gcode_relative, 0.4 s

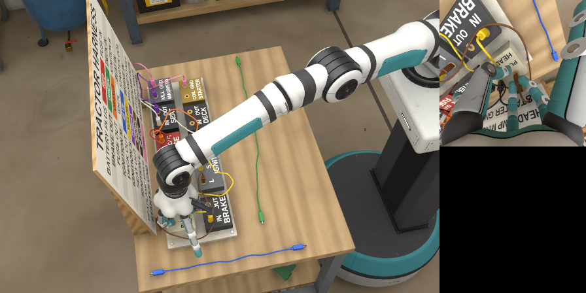R 800 236 99, 9 0 -100, 100 0 9, 21, tips 0 -17 146, 113 -36 129, 11 15 147, -11 16 147, -109 -35 132. Base. Camera 731 747 1171, -6 -55 -84, -98 18 -5

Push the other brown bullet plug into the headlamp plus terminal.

G91 G1 X-0.3 Y-0.3 Z0.3 A0.0 B0.0 C0.0 S4.9
M100 (middle) -0.2 -0.6 -1.0
M100 (ring) 1.0 -0.3 0.0
